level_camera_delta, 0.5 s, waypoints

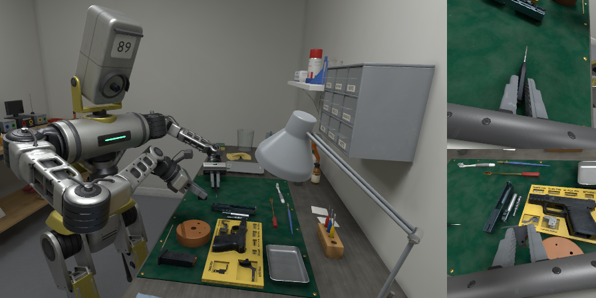R -59 390 838, 72 64 25, 32 0 -95, 19. L -19 502 1162, 8 58 -81, -99 -1 -10, 13. Base. Camera 1401, 1 27 96, 100 -4 0

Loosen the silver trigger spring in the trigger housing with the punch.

R500500500500500500481 L500453499500500500487 B500500500
